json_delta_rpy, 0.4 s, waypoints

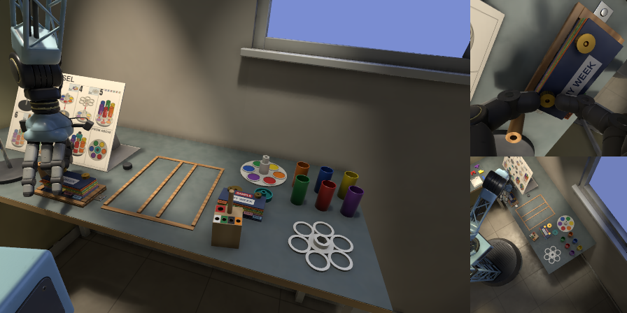R 643 233 851, -8 -2 -100, -97 -24 8, 17, tips 0 -23 158, 30 114 165, 0 18 159, -30 115 165. Camera 55 -239 1268, 88 -4 -48, 1 -100 9

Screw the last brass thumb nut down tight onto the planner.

{"arm": {"position": {"x": -0.1, "y": 0.4, "z": 0.0}, "rotation": {"roll": 0.6, "pitch": 0.5, "yaw": -48.3}, "grip": 0.09, "thumb": {"thumb_x": 0.0, "thumb_y": 1.9, "thumb_z": -0.6}, "index": {"index_x": 0.0, "index_y": -4.0, "index_z": 3.0}, "middle": {"middle_x": 0.0, "middle_y": -1.7, "middle_z": -1.2}, "ring": {"ring_x": 0.0, "ring_y": -5.0, "ring_z": 3.0}}}
